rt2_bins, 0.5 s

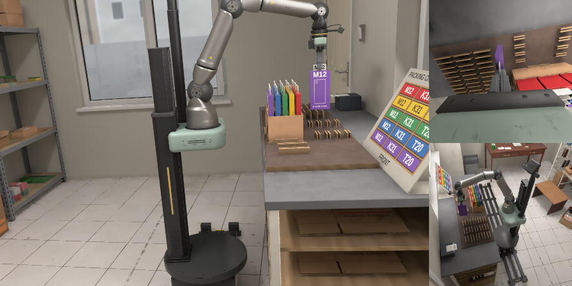R 563 -27 1119, 0 0 -100, -15 -99 0, 1. Base. Camera 162 -1702 1251, -4 97 -25, 100 3 -7

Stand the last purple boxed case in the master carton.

0 97 135 144 128 128 59 252 128 128 128
